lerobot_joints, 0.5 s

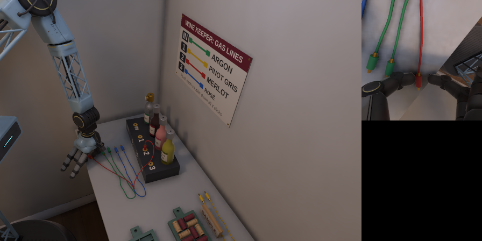R joints -63 53 -17 128 -97 -18 -85, 352 349 3, -8 2 -100, -57 -82 3, 24, tips 0 -25 157, 30 123 158, 0 22 160, -30 124 157. Torso joints 601. Base. Camera 677 -432 942, 10 76 -64, 99 -3 12
{"j1.pos": -63.2, "j2.pos": 53.2, "j3.pos": -16.9, "j4.pos": 127.8, "j5.pos": -97.4, "j6.pos": -17.8, "j7.pos": -85.1, "grip.pos": 16, "thumb_x.pos": 0.0, "thumb_y.pos": -24.9, "thumb_z.pos": 156.8, "index_x.pos": 30.3, "index_y.pos": 123.3, "index_z.pos": 158.3, "middle_x.pos": 0.0, "middle_y.pos": 22.4, "middle_z.pos": 159.7, "ring_x.pos": -30.3, "ring_y.pos": 124.1, "ring_z.pos": 157.4, "t1.pos": 601.1, "forward.pos": 0.0, "left.pos": 0.0, "turn_left.pos": 0.0}

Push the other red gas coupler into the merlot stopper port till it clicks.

{"j1.pos": -63.0, "j2.pos": 53.5, "j3.pos": -16.6, "j4.pos": 127.7, "j5.pos": -97.0, "j6.pos": -17.7, "j7.pos": -85.5, "grip.pos": 11, "thumb_x.pos": 0.0, "thumb_y.pos": -20.9, "thumb_z.pos": 157.6, "index_x.pos": 30.3, "index_y.pos": 124.9, "index_z.pos": 156.7, "middle_x.pos": 0.0, "middle_y.pos": 18.5, "middle_z.pos": 159.5, "ring_x.pos": -30.3, "ring_y.pos": 124.5, "ring_z.pos": 157.0, "t1.pos": 600.8, "forward.pos": 0.2, "left.pos": 0.0, "turn_left.pos": 0.0}
